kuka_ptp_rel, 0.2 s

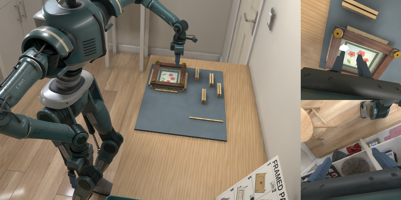R joints 71 86 -123 129 -130 54 -123, 222 -352 16, 0 -1 -100, 1 100 -1, 110. L joints 55 85 -76 104 -97 70 37, 361 460 100, 0 -1 -100, 31 -95 1, 33. Torso joints 461. Base. Camera 702 -1020 1003, -25 75 -61, 94 34 4

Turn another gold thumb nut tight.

R: PTP_REL {A1 -0.07, A2 -0.10, A3 -0.06, A4 -0.11, A5 -0.10, A6 -0.12, A7 0.09}
L: PTP_REL {A1 6.28, A2 -0.49, A3 -6.03, A4 -3.85, A5 1.71, A6 -0.44, A7 18.03}
